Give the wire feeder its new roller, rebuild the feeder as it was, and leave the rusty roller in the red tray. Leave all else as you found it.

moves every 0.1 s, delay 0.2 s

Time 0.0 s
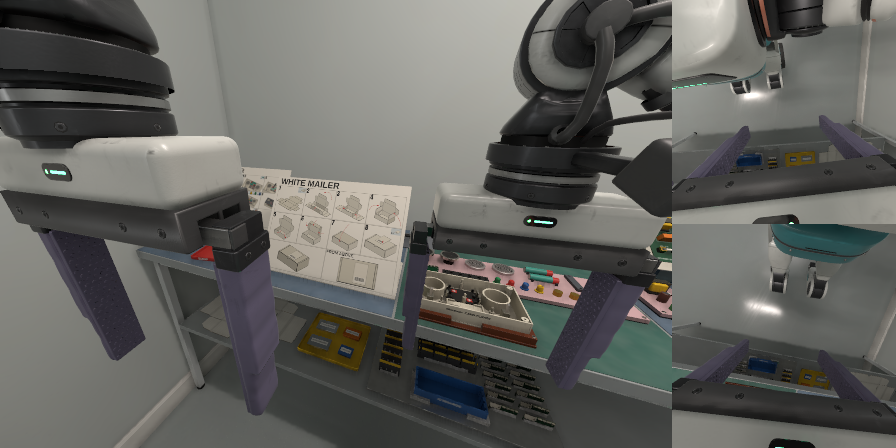C523 R535553295500600500404500530128e596498253 L468543284500600500404500529128e395494283

hold
R500498500 L500498500
R500494500e500494500 L500494500e500494500
R500488500e500487500 L500488500e500487500
R500483500e500482500 L500483500e500482500
R500479500e500480500 L500479500e500480500
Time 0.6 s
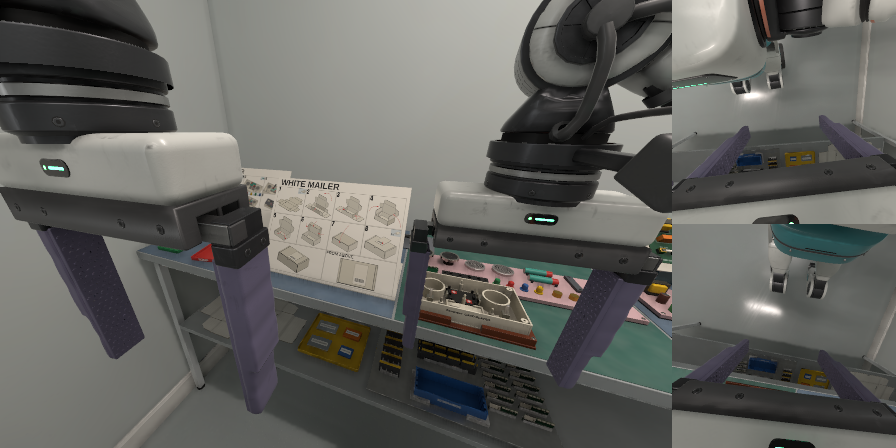C523 R535553295500600500404500530128e596497253 L468543284500600500404500529128e395494283

R500474500e499478500 L500474500e501478500
R500475500e499478500 L500475500e501478500
R500479500e500479500 L500479500e500479500
R500481500e500480500 L500481500e500480500
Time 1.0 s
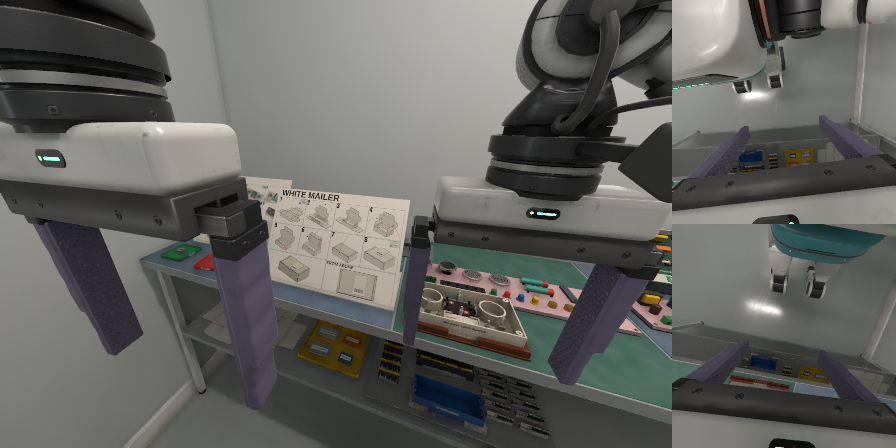C523 R535551295500600500404500529128e596497253 L468541284500600500404500529128e395494283

R500480500e500480500 L500480500e500480500
R500479500e500480500 L500479500e500480500
R500481500e500480500 L500481500e500480500
R500481500e500480500 L500481500e500480500
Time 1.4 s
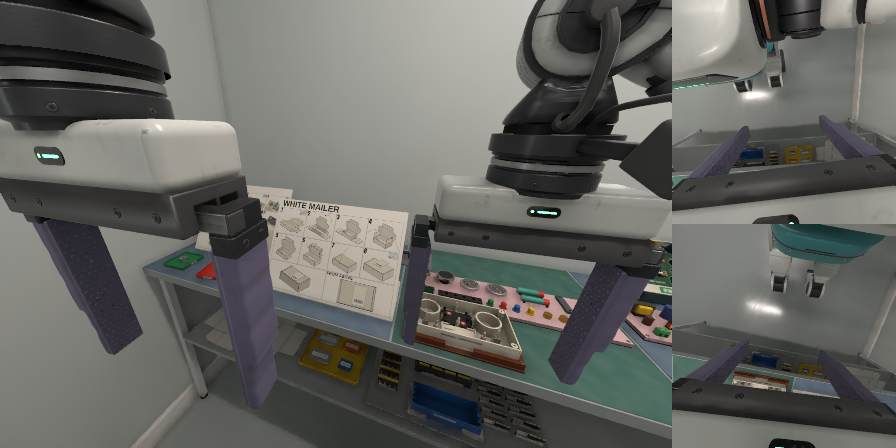C523 R535551295500600500404500530128e596497253 L468541284500600500404500529128e395493283

R500480500e500480500 L500480500e500480500
R500480500e500480500 L500480500e500480500
R500480500e500480500 L500480500e500480500
R500480500e500480500 L500480500e500480500
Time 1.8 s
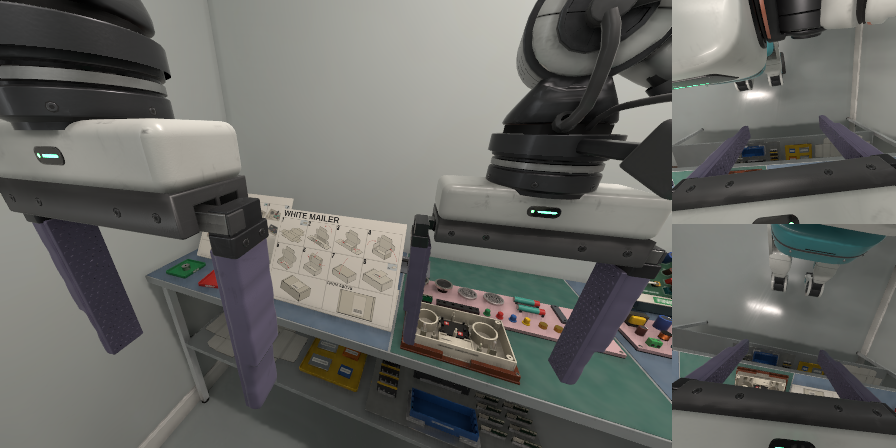C523 R535551295500600500404500530128e596497253 L468541284500600500404500529128e395493283

R500480500e500480500 L500481500e500480500
R500480500e500480500 L500481500e500480500
R500481500e500480500 L500481500e500480500
R500485500e501481501 L500484500e499481501
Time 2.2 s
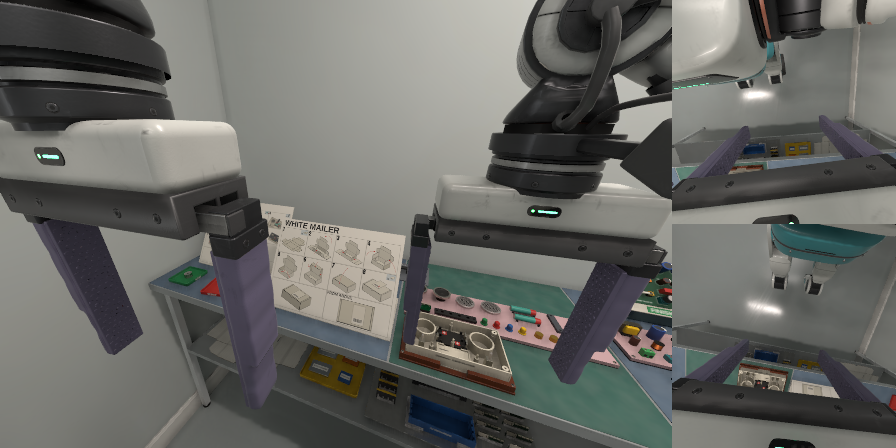C523 R535551295500600500404500530128e596497253 L468541284500600500404500529128e395493283

R500490500e501486501 L500490500e499485501
R500496500 L500496500
hold
hold
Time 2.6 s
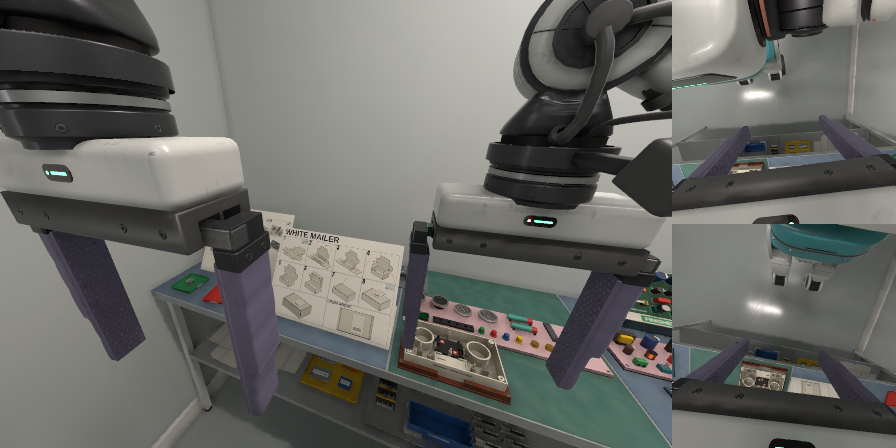C523 R535553295500600500404500529128e596498253 L468543284500600500404500529128e395494283

hold
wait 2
B505500508
B514500522
B525501538
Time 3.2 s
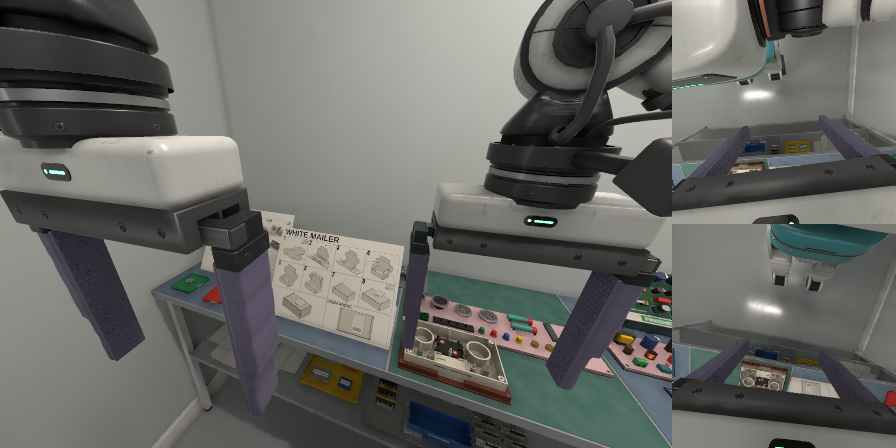C523 R535553295500600500404500530128e596498254 L468543284500600500404500529128e395494283

R499501503 B535502551
B541502561
L499500501 B544502566
B544503567
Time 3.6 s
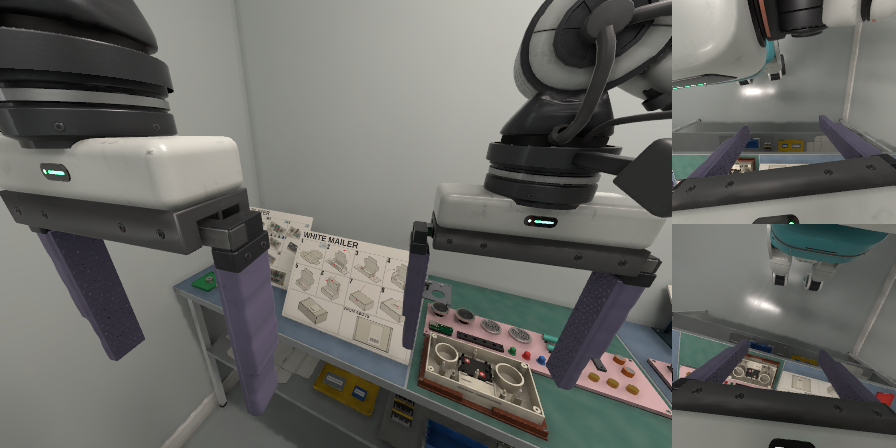C522 R534553295500600500404500530128e595498258 L468543284500600500404500529128e394494283

B541503563
B536502555
B528501543
B518501528
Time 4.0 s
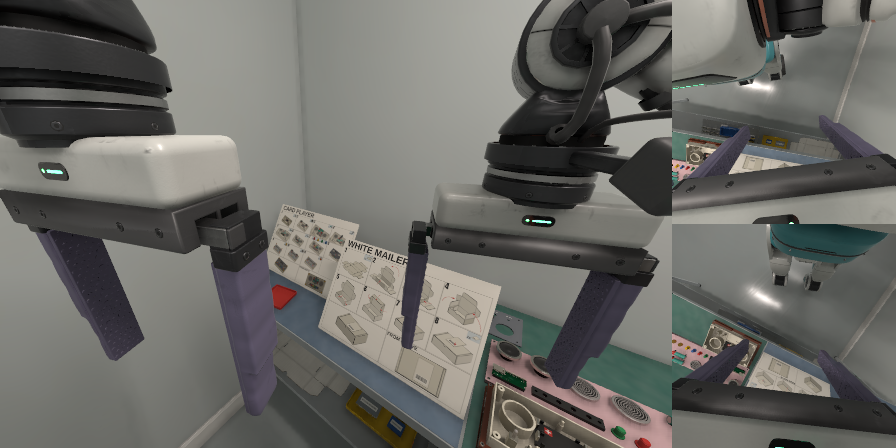C523 R534553295500600500404500530128e596498257 L468543284500600500404500529128e394494282

B508500512
R501499498 B508500502
L501499499 B519500499
B535500500
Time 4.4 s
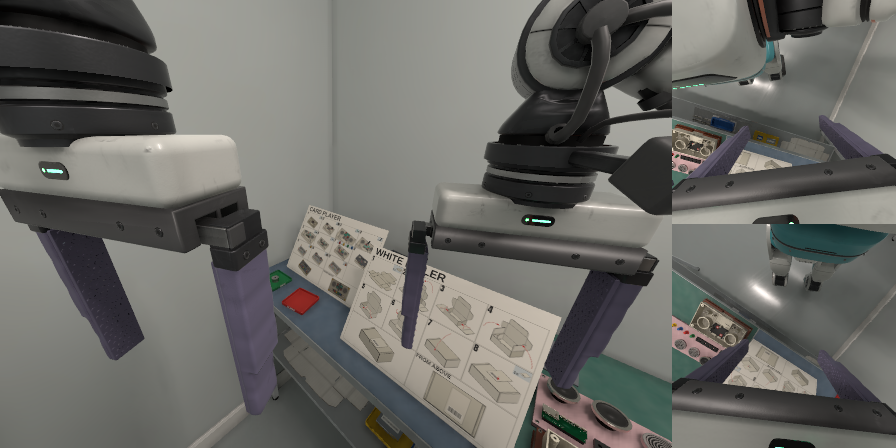C523 R535553295500600500404500530128e596498254 L468543284500600500404500529128e395494283

B548500501
B555500501
B557500501
L500500499 B553500501
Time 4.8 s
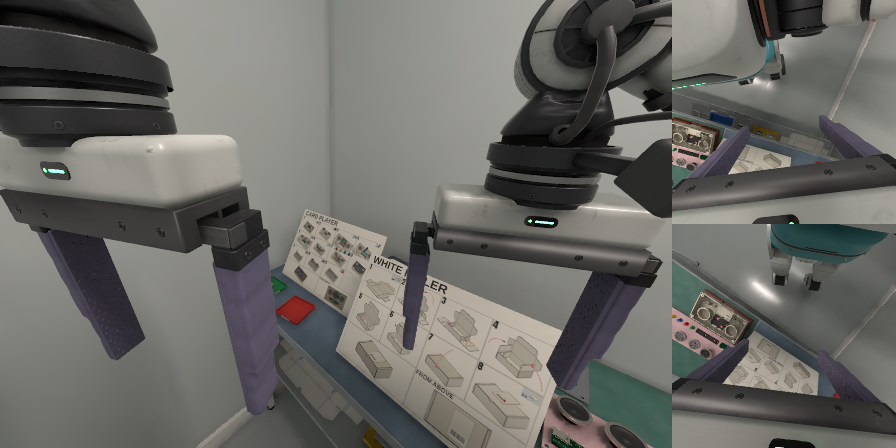C523 R535553295500600500404500530128e597498256 L468543284500600500404500529128e396494286

B544500501
B530500500
B515500500
B504500497
